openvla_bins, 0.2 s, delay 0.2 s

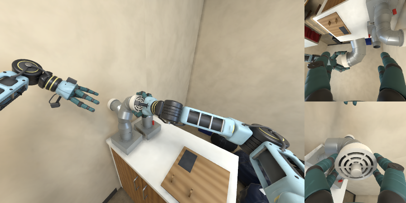R -68 12 527, -61 -10 79, 22 -97 5, 76, tips 19 -45 130, 19 48 132, -19 47 132, -19 -45 132. L -273 -3 474, 70 43 57, -46 -32 82, 112, tips 19 66 131, 19 -66 131, -19 -66 131, -19 66 131. Base. Head -16 28. Camera 743, 0 -88 -48

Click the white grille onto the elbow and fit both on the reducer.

128 128 128 128 128 128 140 128 128 128 128 128 128 128 128 128 128 128 128 128 128 128 128 128 128 255 128 128 128 128 128 128 128 128 128 128 128 128 127 126 131 128 128
